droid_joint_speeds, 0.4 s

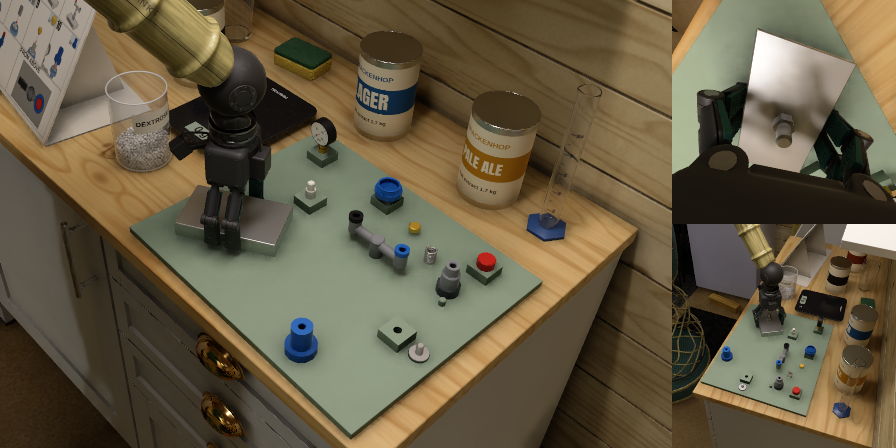R joints 139 -10 -15 104 27 -41 39, 741 -278 29, -1 0 -100, 91 42 0, 90. Torso joints 593. Camera 123 -903 827, 60 43 -68, 63 -77 6

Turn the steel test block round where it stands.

[0.03, 0.06, 0.06, 0.00, -0.15, 0.02, -0.26, 0.32, 0.001]
